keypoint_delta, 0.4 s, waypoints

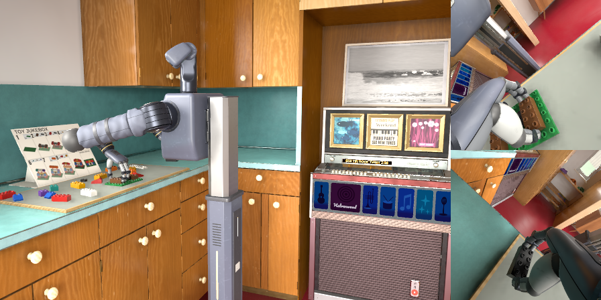R -304 342 2241, 0 100 0, 97 0 -25, 57, tips 15 12 124, 24 84 125, 6 85 125, -10 41 57, -21 40 52. L -493 373 1807, 2 100 3, -91 1 41, 57, tips 15 -8 124, 23 -80 125, 6 -80 125, -10 -43 56, -22 -42 51. Base. Camera 413, 0 13 99, 100 1 0

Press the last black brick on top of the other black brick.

R495495485515500501485500499t502532493i498483498m500483497r499503498l500502498 L500498501513500492487500504t501500500i500501500m500501500r500500500l500500500 B500500500
